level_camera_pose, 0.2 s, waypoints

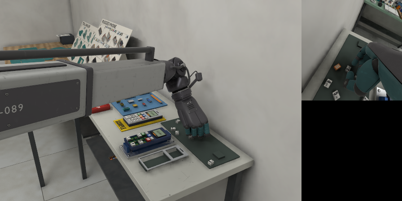R 162 462 712, 18 96 22, 40 13 -91, 4, tips 18 31 104, 18 64 105, 6 36 87, -8 31 78, -18 32 70. Base. Camera 479, 0 43 90, 100 -1 0
R541616428518596522540513409004t500500500i500500500m500500500r500500500l500500500 B500500500

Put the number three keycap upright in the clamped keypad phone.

R542618429518596522539513409006t500498500i500501500r500500499
